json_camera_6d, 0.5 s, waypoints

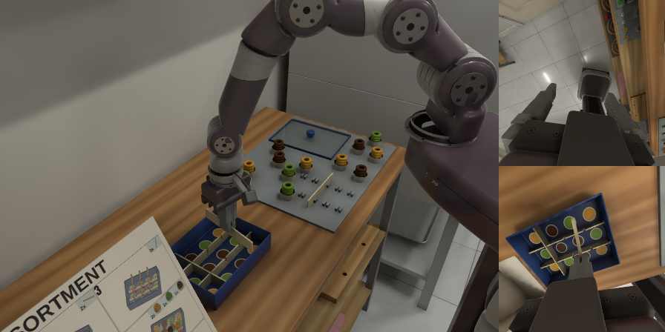R -48 126 926, 0 82 57, 72 -39 57, 2. L 201 281 405, 0 83 56, -40 -51 76, 94. Base. Camera 727, 0 -83 -56
{"right": {"position": [-0.048, 0.126, 0.926], "rotation": [-0.692, -0.412, 0.593, 0.722, -0.392, 0.571], "gripper": 0.002}, "left": {"position": [0.201, 0.281, 0.405], "rotation": [-0.914, 0.227, -0.335, -0.405, -0.514, 0.756], "gripper": 0.094}, "base": [0.000, 0.000, 0.000]}

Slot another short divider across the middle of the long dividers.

{"right": {"position": [-0.076, 0.150, 0.921], "rotation": [-0.825, -0.323, 0.463, 0.565, -0.459, 0.686], "gripper": 0.000}, "left": {"position": [0.202, 0.280, 0.405], "rotation": [-0.914, 0.228, -0.335, -0.405, -0.514, 0.756], "gripper": 0.094}, "base": [0.000, 0.000, 0.000]}
